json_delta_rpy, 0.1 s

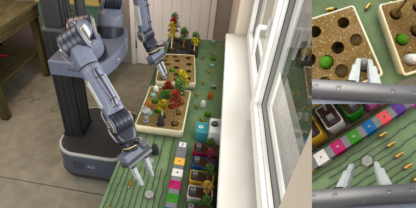R 462 -714 74, 43 -25 -87, -50 -87 0, 44. L 400 -9 75, 46 -17 -87, -35 -94 0, 14. Base. Camera 630 -1391 917, -15 79 -60, 98 20 1

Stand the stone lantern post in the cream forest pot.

{"left": {"position": {"x": -0.8, "y": 0.2, "z": -0.8}, "grip": 0.11}}
